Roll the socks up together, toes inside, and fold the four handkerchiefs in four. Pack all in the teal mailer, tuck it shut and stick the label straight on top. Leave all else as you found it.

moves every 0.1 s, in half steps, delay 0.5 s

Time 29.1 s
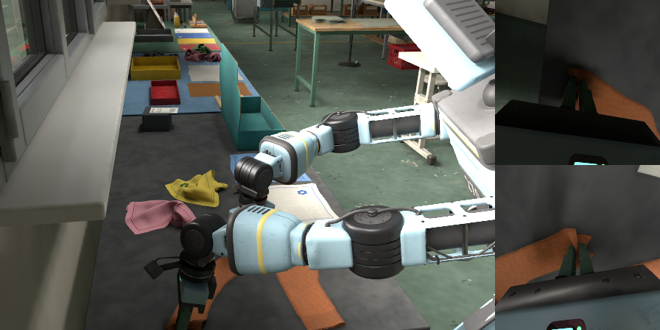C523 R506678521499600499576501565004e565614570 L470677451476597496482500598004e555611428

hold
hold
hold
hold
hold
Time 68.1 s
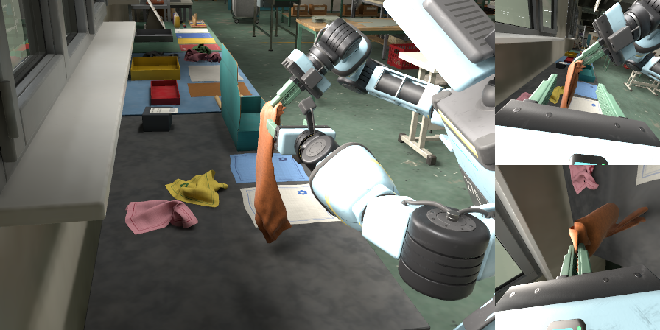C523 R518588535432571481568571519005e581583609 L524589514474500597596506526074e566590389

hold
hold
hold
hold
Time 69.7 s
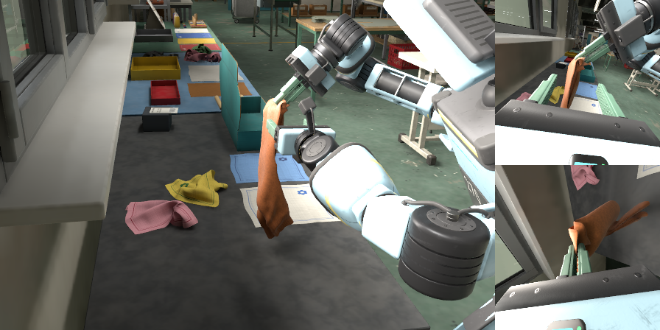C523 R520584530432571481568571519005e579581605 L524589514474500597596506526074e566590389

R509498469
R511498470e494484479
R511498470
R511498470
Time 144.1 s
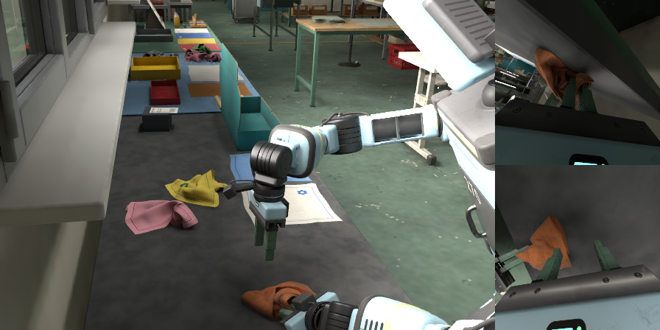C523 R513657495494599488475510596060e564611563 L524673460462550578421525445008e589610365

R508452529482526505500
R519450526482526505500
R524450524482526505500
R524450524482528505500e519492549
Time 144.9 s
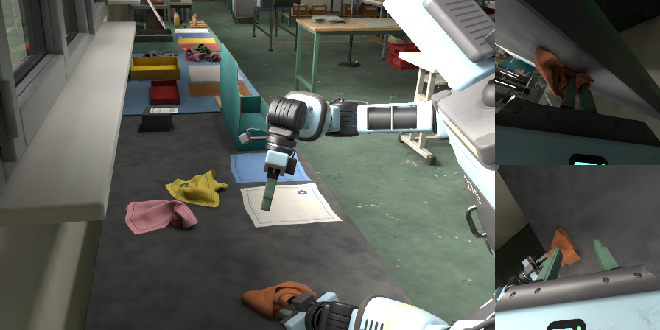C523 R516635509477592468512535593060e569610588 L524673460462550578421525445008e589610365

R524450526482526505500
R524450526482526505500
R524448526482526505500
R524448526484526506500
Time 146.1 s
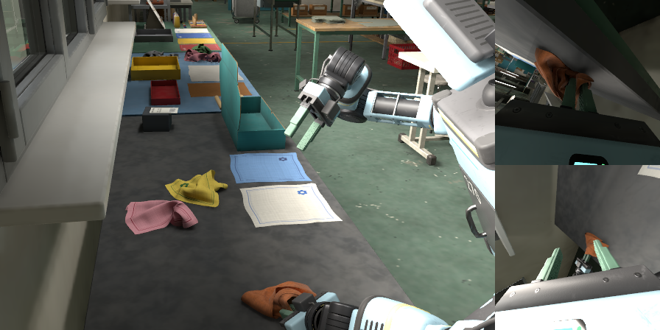C523 R531604526444573460551568553060e581605609 L524673460462550578421525445008e589610365

hold
hold
L492488512
L486476527
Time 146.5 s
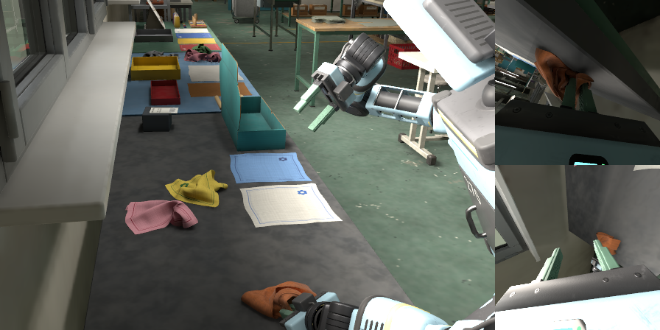C523 R537592532433564463556576531060e584600614 L524673460462550578421525445008e589610365

L484470533
L485470531
L485464529
L488460528
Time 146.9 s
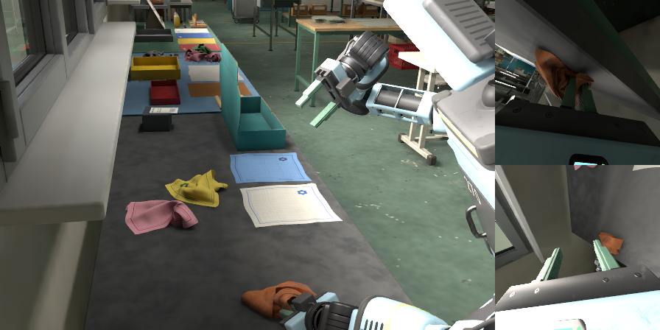C523 R537591532432564464556577530060e584600614 L524673460462550578421525445008e589610365

L486458527
L486458527
L488458528
L488462526
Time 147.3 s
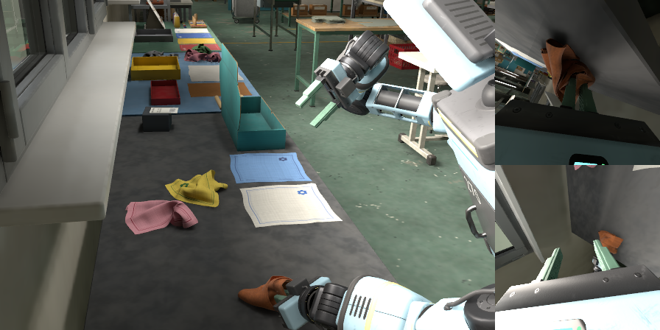C523 R537591532432564464556577531060e584600614 L520666467462550578421525445008e581601370

L491476516
hold
L500500500
hold
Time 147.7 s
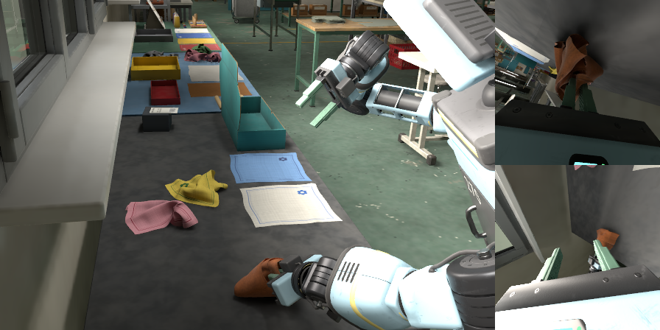C523 R537591532432564464556577531060e584600614 L517657473462550578421526445008e576591375

hold
hold
hold
hold
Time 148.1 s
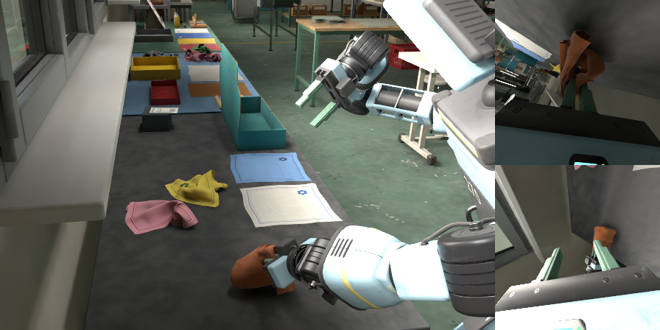C523 R537591532432564464556577531060e584600614 L516653476462550578421526445008e574588377

hold
hold
hold
hold
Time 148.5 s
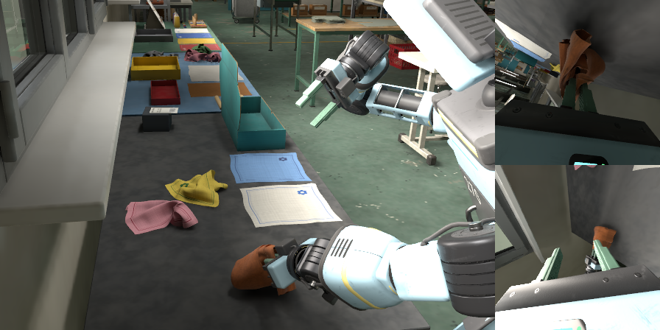C523 R537591532432564464556577531060e584600614 L516653476462550578421525445008e574588377

hold
hold
hold
L501490504497508512500
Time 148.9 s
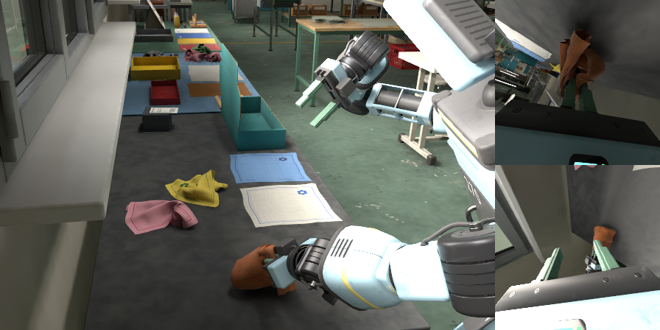C523 R537591532432564464556577531060e584600614 L516653476462550578421525445008e574588377

L499480510491514522500
L499476512490516528500
L499474512490518528500
L499476510490518528500
L497476510490516528500
L499476510490516528500
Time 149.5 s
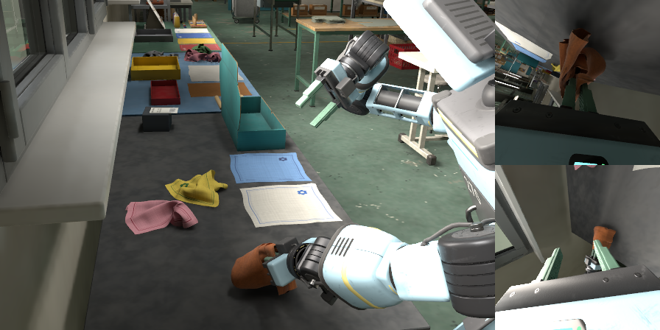C523 R537591532432564464556577531060e584600614 L516651477462549578416517448008e574587377

L499476510490516528500
L499476510489516530500
L499476510489516530500
L499476512488516528500
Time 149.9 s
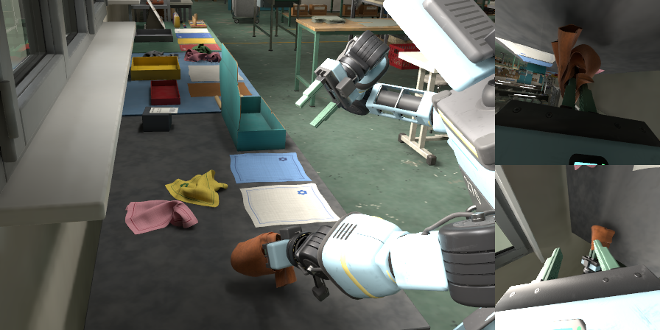C523 R537591532432564464556577531060e584600614 L516646479461548579409497458008e574586378

L499474512488516528500
L499476510490516528500
L499476510490516528500
L499478510490516528500
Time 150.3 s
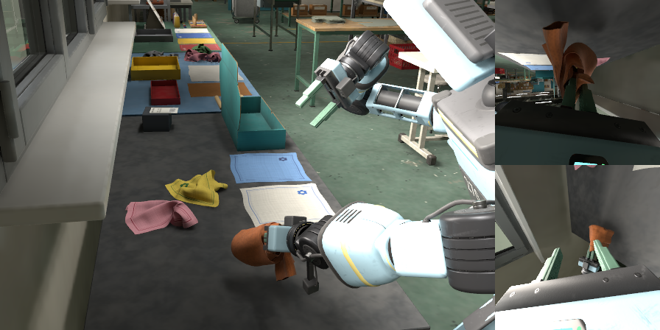C523 R537591532432564464556577531060e584600614 L515641481461545580409471471008e574581379

L499476512489516530500
L499478510489514530500
L499474510489514530500
L499476510490514528500
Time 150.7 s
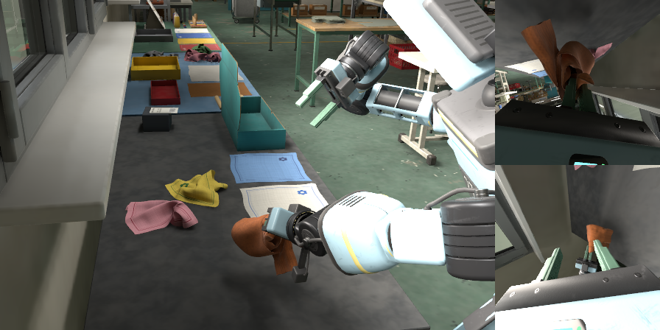C523 R537591532432564464556577531060e584600614 L515636483461544581413453484008e574579380

L497478510490514528500
L497476510487514530500
L499474512487514530500
L500476513489514530500e498488506
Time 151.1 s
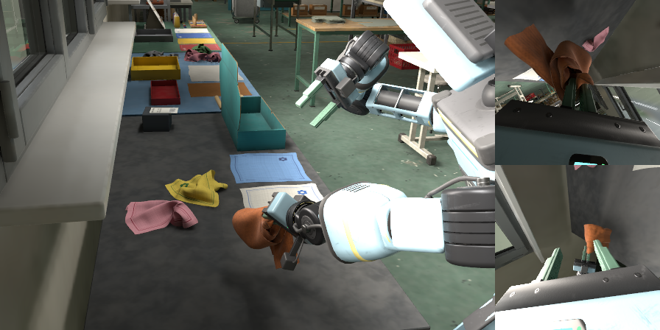C523 R537591532432564464556577531060e584600614 L515631486460542581425433498008e574576381

L499478510489514530500e498498499
L498476508489514530500e501494502
L497474510489514530500e503486505
L499478512488512528500e498488506
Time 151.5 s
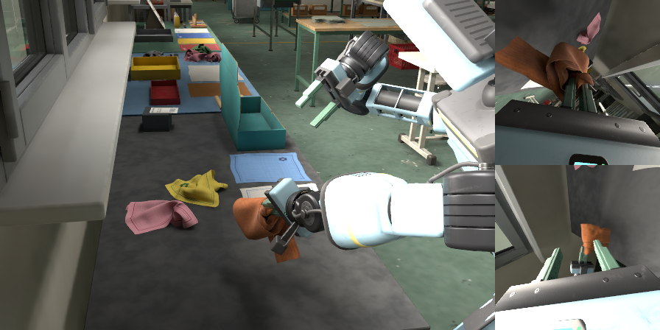C523 R537591532432564464556577531060e584600614 L515625488460541582445418513008e574570384

L499476512489512530500e499488504
L501478511489512530500e499488504
R500498500 L499474510489512530500e499486504
L499474510489512530500e499488504
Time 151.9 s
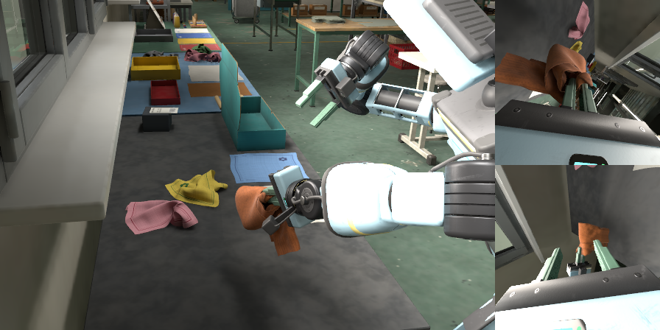C523 R537591532432564464556577531060e584600614 L514620490460538583467409526008e574569385

L499478510489512530500e499490504
L499478510487512530500e499494504
L499474512487512530500e501492504
L499476510489512530500e500490506
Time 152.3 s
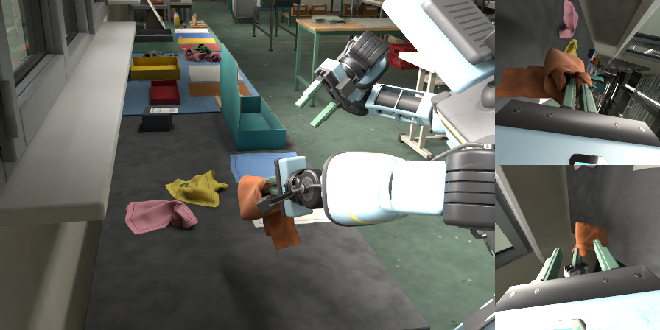C523 R537591532432564464556577531060e584600613 L514615493459537584487407534008e574567386

L499476510489512530500e500490506
L497474510489512532500e500490506
L499478510489512530500e500494506
L499476510489512530500e501498502
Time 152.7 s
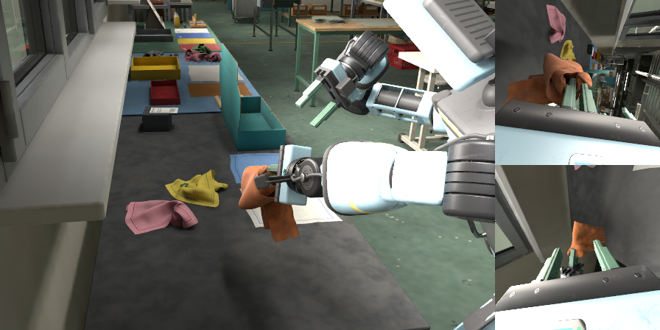C523 R537591532432564464556577531060e584600614 L514610495459535584511410543008e574565387

L499478510487510530500e497512495
L498486506487510530500e495524490
L498494501489510530500e495524488
L500500500489512532500
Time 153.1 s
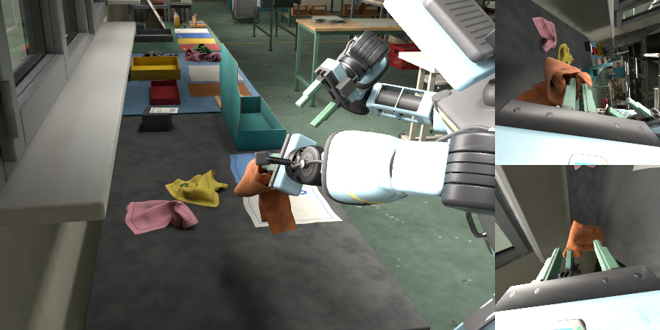C523 R537591532432564464556577531060e584600614 L513605497459533585536420548008e574563388

L500500500489512532500
L500500500489510530500
L500500500489510530500
L500498500487510530500
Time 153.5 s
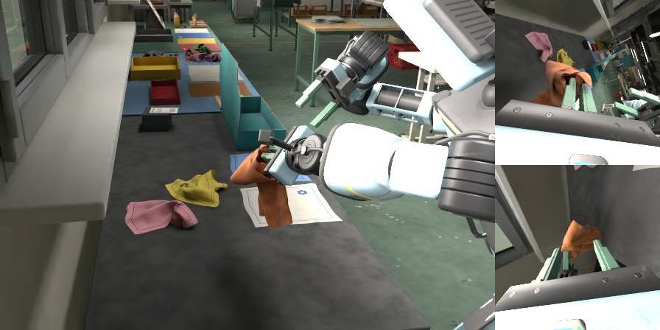C523 R537591532432564464556577531060e584600614 L513601499458531585556435551008e574565388

L500498500487510532500
L499498502489510532500
L500502500489508530500
L500500500489508530500
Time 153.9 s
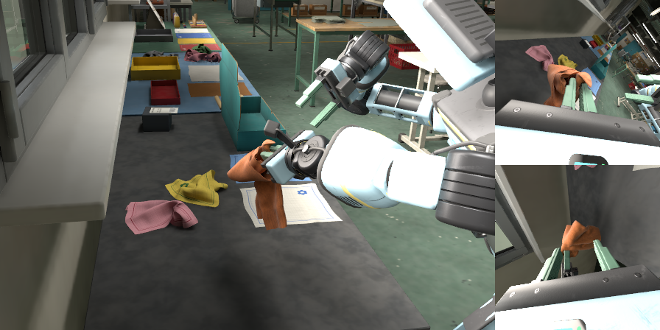C523 R537591532432564464556577531060e584600614 L513601499458529586573455551008e573568386

L500498500490508528500
L500498500492506519500
hold
hold
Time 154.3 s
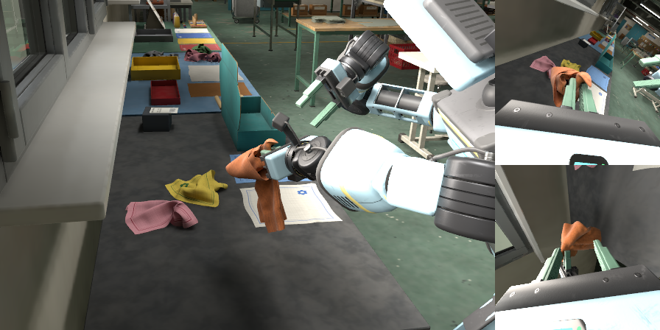C523 R537591532432564464556577531060e584600614 L513601499458527586586481548008e573571385

hold
hold
hold
hold
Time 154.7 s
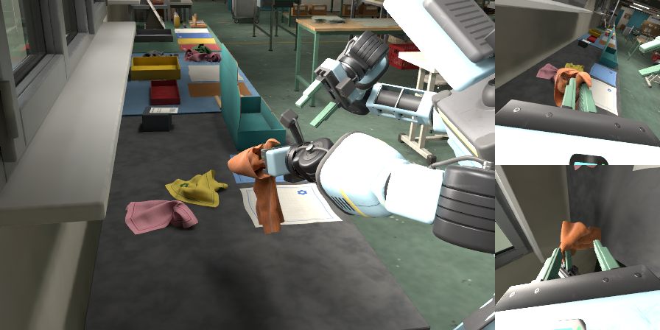C523 R537591532432564464556577531060e584600614 L513601499458526587589496545008e573572385

hold
hold
hold
hold
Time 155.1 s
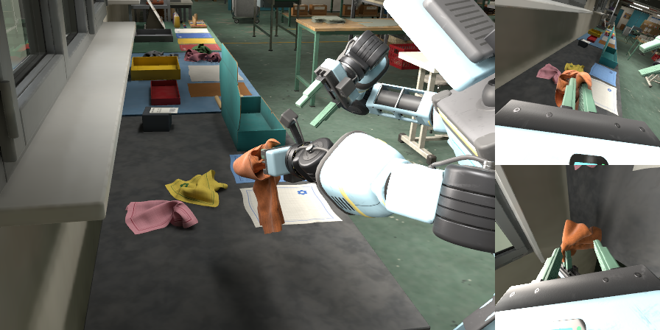C523 R537591532432564464556577531060e584600614 L513601499458526587589496545008e573572385

hold
hold
hold
hold
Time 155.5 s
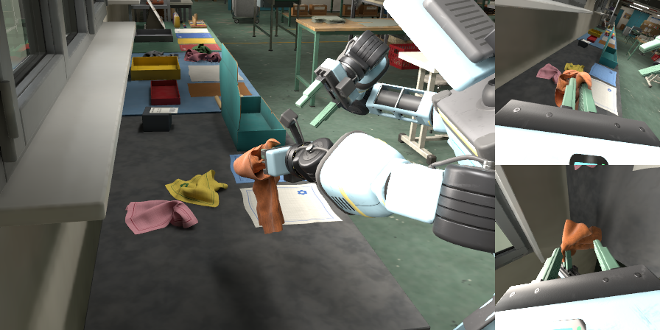C523 R537591532432564464556577531060e584600614 L513601499458526587589496545008e573572385

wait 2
R495516503493496490500 L505496504499502502500
R488532505484492477500 L508490509501504502500
R485538508481492472500 L509488513502506501500
R487538509481492474503 L509488511502504501500
R488538507481492474500 L510488509501504502500
R488538505483492474500 L510490509501506502500
R488536507483492474500 L509488511501506502500
R490536507481492474500 L509490513501504502500
